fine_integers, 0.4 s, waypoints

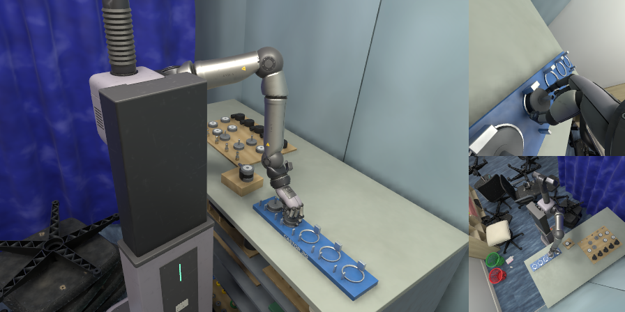R -276 -358 36, 0 0 -100, -100 5 0, 29, tips 13 11 105, 13 67 105, 5 37 53, -8 36 47. Base. Camera -776 369 763, 63 -59 -51, -66 -75 4
-27628,-35764,3576,-21687,22722,-72,2864,1292,1122,10465,1257,6742,10538,548,3748,5261,-829,3561,4729,0,0,0

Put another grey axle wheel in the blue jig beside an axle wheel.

-27682,-35798,3681,-21682,22722,-69,3102,1277,869,10464,1231,6958,10537,549,3750,5252,-827,3522,4722,-7,15,0
